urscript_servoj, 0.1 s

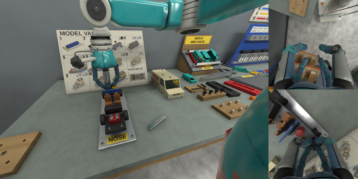R joints 66 47 -65 106 78 -90 96, 434 -177 84, 1 0 -100, 90 -44 1, 11, tips 0 -11 121, 14 0 123, 0 14 122, -11 0 122. L joints 116 81 -105 127 -69 74 -80, 353 280 239, 0 0 -100, -78 -62 0, 44, tips 0 29 123, 29 0 123, 0 -28 123, -29 0 123. Torso joints 485. Base. Head -41 32. Camera 144 -58 251, 65 -55 -53, -65 -76 0
servoj([1.1485, 0.8261, -1.1300, 1.8473, 1.3574, -1.5753, 1.6714]) # right
rq_move(232) # right
set_thumb([0.000, -0.011, 0.121]) # right
set_index([0.014, 0.000, 0.123]) # right
set_middle([0.000, 0.014, 0.122]) # right
set_ring([-0.011, 0.000, 0.122]) # right
servoj([2.0317, 1.4148, -1.8395, 2.2234, -1.1962, 1.3002, -1.4013]) # left
rq_move(166) # left
set_thumb([0.000, 0.029, 0.123]) # left
set_index([0.029, 0.000, 0.123]) # left
set_middle([0.000, -0.028, 0.123]) # left
set_ring([-0.029, 0.000, 0.123]) # left
set_torso([0.485])
set_base([0.000, 0.000, 0.0000])
set_head([-0.7070, 0.5572])

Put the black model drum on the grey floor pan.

servoj([1.1477, 0.8265, -1.1294, 1.8444, 1.3605, -1.5767, 1.6690]) # right
rq_move(227) # right
set_thumb([0.000, -0.013, 0.121]) # right
set_index([0.015, 0.000, 0.123]) # right
set_middle([0.000, 0.016, 0.122]) # right
servoj([2.0325, 1.4141, -1.8388, 2.2220, -1.1949, 1.3011, -1.4016]) # left
set_middle([0.000, -0.029, 0.124]) # left
